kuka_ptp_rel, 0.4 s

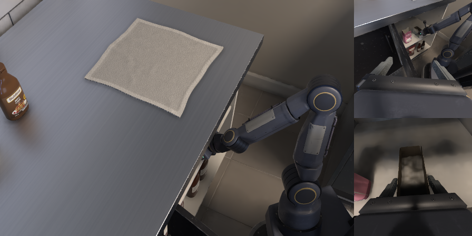R joints 20 -8 -14 133 63 -22 110, 354 -490 530, 54 -55 -64, -72 -70 0, 83. L joints -24 -1 -14 71 34 96 109, 366 124 875, 8 -82 -56, -100 -7 -5, 110. Torso joints 17. Camera 668 280 1732, -21 -59 -78, -94 33 1

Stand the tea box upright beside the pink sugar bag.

R: PTP_REL {A1 -0.04, A2 -0.66, A3 0.43, A4 0.52, A5 0.93, A6 -0.35, A7 -0.79}
R: GRIP(94.1)
L: PTP_REL {A1 0.01, A2 -0.04, A3 -0.01, A4 0.06, A5 0.00, A6 -0.01, A7 -0.03}
